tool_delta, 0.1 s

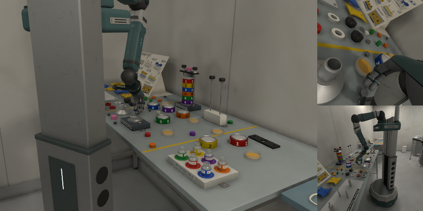R -104 422 1400, 1 100 4, 38 -4 92, 23, tips 15 28 124, 24 66 125, 6 67 125. Base. Camera 444, 0 27 96, 100 -1 0

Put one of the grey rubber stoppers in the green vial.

R500499505500500500501t500499500i500499500m500499500 B500500500
